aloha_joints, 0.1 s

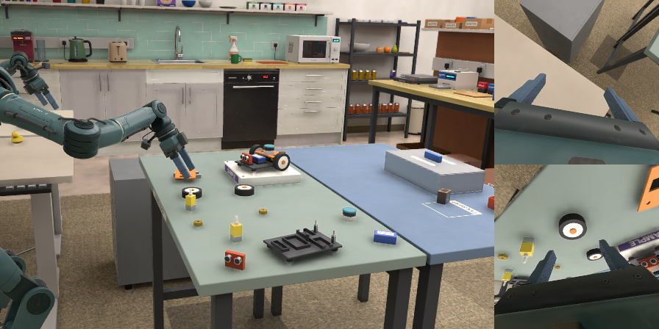R joints 56 57 -53 89 -136 85 -111, 563 -441 83, 36 -35 -86, 70 72 0, 82. L joints 23 63 0 118 -117 96 24, 458 398 186, 50 0 -87, -1 -100 0, 110. Torso joints 354. Base. Camera -324 -1715 535, 64 72 -27, 75 -66 3
[0.396, 1.107, 0.007, 2.054, -2.036, 1.667, 0.422, 1.00, 0.976, 0.989, -0.932, 1.551, -2.377, 1.488, -1.938, 0.75, 0.354, 0.000, 0.000, 0.000]

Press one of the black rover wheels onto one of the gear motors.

[0.398, 1.106, 0.004, 2.054, -2.036, 1.668, 0.422, 1.00, 0.965, 0.984, -0.938, 1.529, -2.384, 1.462, -1.941, 0.75, 0.354, 0.000, 0.000, 0.000]
